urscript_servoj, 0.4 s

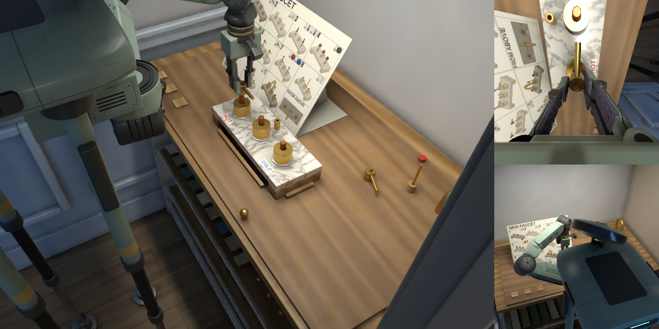R joints -83 113 61 131 54 95 34, 519 42 171, 0 0 -100, -100 0 0, 25. Torso joints 615. Base. Camera 80 -755 838, 34 59 -73, 87 -50 0
servoj([-1.4524, 1.9646, 1.0630, 2.2949, 0.9435, 1.6565, 0.5992])
rq_move(202)
set_torso([0.615])
set_base([0.000, 0.000, 0.0000])

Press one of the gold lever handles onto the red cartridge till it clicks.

servoj([-1.4515, 1.9599, 1.0847, 2.3075, 0.9608, 1.6390, 0.5809])
rq_move(255)
set_base([0.000, 0.000, -0.0003])
